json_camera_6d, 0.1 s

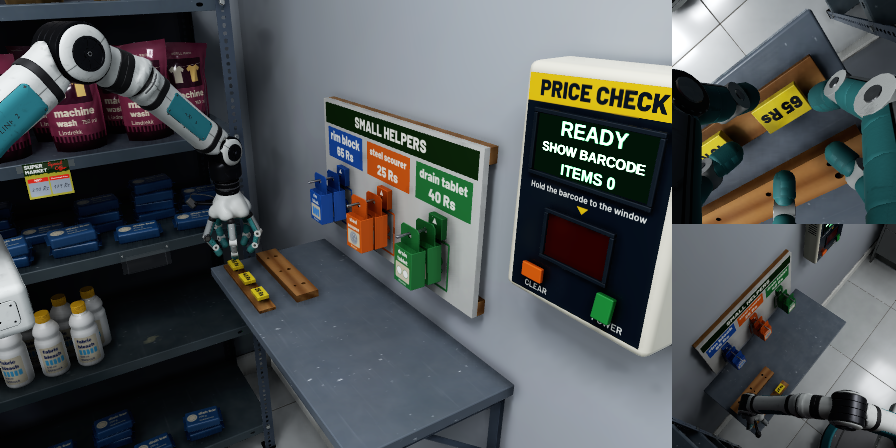R -256 58 1371, 3 92 40, 88 -22 43, 63, tips 0 -40 146, 38 -12 147, 24 32 147, -23 32 146, -38 -12 146. Base. Camera 663, -3 -92 -40
{"arm": {"position": [-0.256, 0.058, 1.371], "rotation": [-0.479, -0.337, 0.810, 0.877, -0.217, 0.428], "gripper": 0.063, "thumb": [0.000, -0.040, 0.146], "index": [0.038, -0.012, 0.147], "middle": [0.024, 0.032, 0.147], "ring": [-0.023, 0.032, 0.146], "little": [-0.038, -0.012, 0.146]}, "base": [0.000, 0.000, 0.000]}

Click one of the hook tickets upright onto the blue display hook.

{"arm": {"position": [-0.256, 0.067, 1.376], "rotation": [-0.479, -0.330, 0.814, 0.877, -0.221, 0.427], "gripper": 0.064, "thumb": [0.000, -0.040, 0.147], "index": [0.038, -0.013, 0.147], "middle": [0.024, 0.032, 0.147], "ring": [-0.023, 0.033, 0.146], "little": [-0.038, -0.012, 0.147]}, "base": [0.000, 0.000, 0.000]}
